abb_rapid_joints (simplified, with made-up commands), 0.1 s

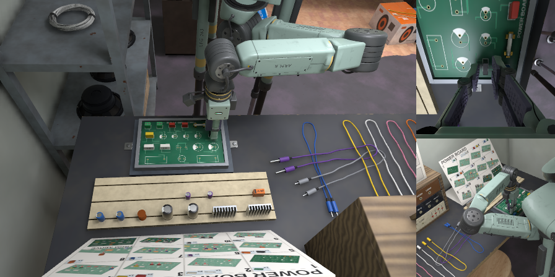R joints -67 105 73 134 67 92 6, 545 -22 47, -1 1 -100, -97 -25 1, 20. Torso joints 567. Base. Camera 1051 11 694, -59 -5 -81, -18 98 6
MoveAbsJ [-66.9,105.5,72.6,134.1,66.7,91.7,5.9], v10, fine, tool0;
g_MoveTo 20.1;
Set_torso [566.7];
Set_base [0.0,0.0,0.0];

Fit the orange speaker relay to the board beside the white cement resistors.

MoveAbsJ [-67.4,106.0,71.0,131.9,65.3,93.3,8.0], v100, fine, tool0;
Set_base [-0.3,0.1,0.0];
